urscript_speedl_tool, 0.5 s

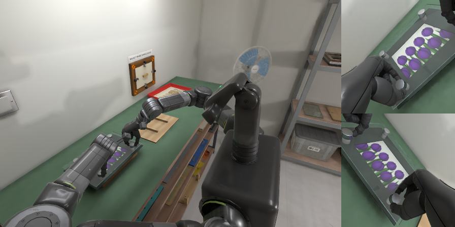R -181 577 700, 0 100 0, -100 0 9, 9, tips 15 30 124, 16 63 125, 6 44 72, -10 40 64, -22 39 58. L -274 577 521, 0 100 -1, 77 -1 -63, 8, tips 16 -31 124, 15 -64 125, 6 -43 71, -10 -40 64, -21 -39 57. Base. Camera 652, 1 50 87, 100 -1 0

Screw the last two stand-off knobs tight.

speedl(in_tool([0.002, 0.000, 0.002, -0.01, 0.00, 0.62]), a=5) # right
rq_move(255) # right
set_thumb([0.003, 0.007, -0.001]) # right
set_index([0.000, -0.005, -0.002]) # right
set_middle([0.000, 0.001, -0.010]) # right
set_ring([0.000, 0.000, -0.007]) # right
set_little([0.001, 0.001, -0.007]) # right
speedl(in_tool([-0.002, 0.000, 0.000, 0.00, 0.00, 0.62]), a=5) # left
rq_move(255) # left
set_thumb([-0.002, 0.000, 0.001]) # left
set_index([0.000, 0.003, -0.001]) # left
set_middle([0.000, -0.001, -0.011]) # left
set_ring([0.000, 0.000, -0.008]) # left
set_little([0.000, 0.000, -0.006]) # left
set_base([0.000, 0.000, 0.000])
